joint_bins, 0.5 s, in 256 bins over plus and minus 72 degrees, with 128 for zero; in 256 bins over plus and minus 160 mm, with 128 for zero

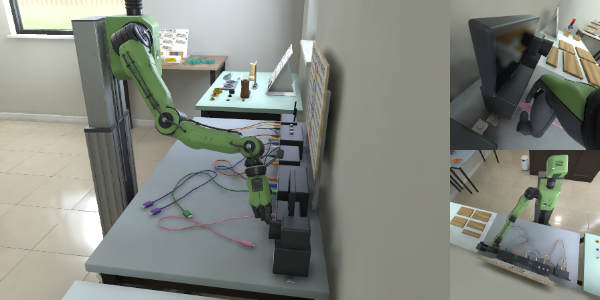R joints 29 33 53 -69 87, 553 -545 33, 26 9 -96, -8 -99 -12, 11, tips 17 29 106, 17 66 107, 7 43 68, -10 41 60. Torso joints 763. Base. Camera 449 -1450 663, -3 91 -41, 100 3 0

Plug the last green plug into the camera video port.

121 131 145 111 132 31 128 128 128 128 127 128 127 128 130 128 128 130 128 128 128 128
